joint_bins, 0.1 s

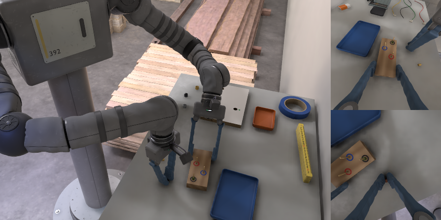R joints 75 8 -86 80 -143 105 27, 546 50 13, 8 2 -100, 21 -98 0, 7. L joints 22 46 -26 112 -137 77 -40, 550 196 23, 42 -53 -73, -78 -62 0, 59. Camera 960 -283 739, -59 47 -65, 62 79 0

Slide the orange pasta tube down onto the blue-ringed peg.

129 128 128 128 128 129 128 8 129 128 128 128 128 129 128 100
